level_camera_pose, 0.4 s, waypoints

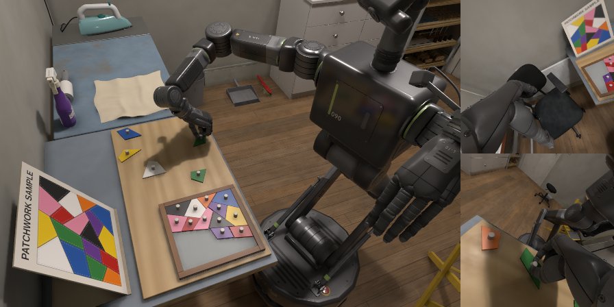R -73 786 881, 0 100 0, 96 0 29, 1, tips 15 35 125, 16 58 125, 6 44 73, -10 40 65, -21 39 59. L 291 423 313, 0 100 0, 80 0 60, 96, tips 15 12 123, 21 -106 124, 4 -106 125, -13 -107 122, -28 -104 102. Camera 819, 3 71 71, 100 -5 0
R482697470500600500596500529001t500500500i500500500m500500500r500500500l500500500 L573606328500600500580500560096t500500500i500500500m500500500r500500500l500500500

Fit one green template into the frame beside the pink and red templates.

R482696470500600500596500529000t501508498i501493498m500500496r500500496l500500497
